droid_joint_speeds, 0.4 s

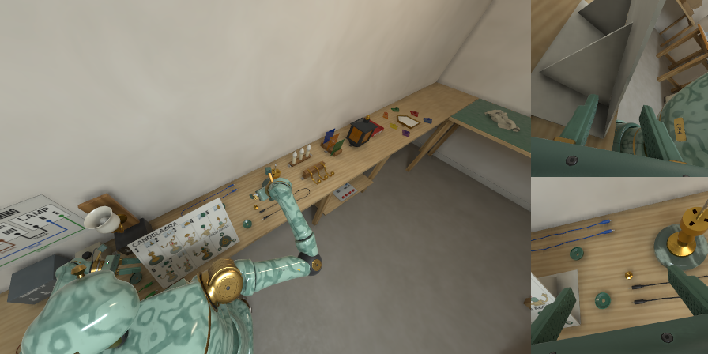R joints -41 58 82 120 119 -103 31, 337 -555 306, 64 1 -77, 1 -100 -1, 110. L joints 43 37 -40 107 134 -95 2, 393 64 169, -30 -82 -49, -86 1 51, 50. Torso joints 319. Base. Camera -97 -286 1048, 52 -35 -78, -56 -83 -1

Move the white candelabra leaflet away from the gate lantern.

[0.00, 0.00, 0.00, 0.00, 0.00, 0.00, 0.00, 0.00, -0.12, -0.24, -0.13, -0.02, -0.36, 0.17, -0.04, 0.73, 0.000, 0.000, 0.000, 0.000]
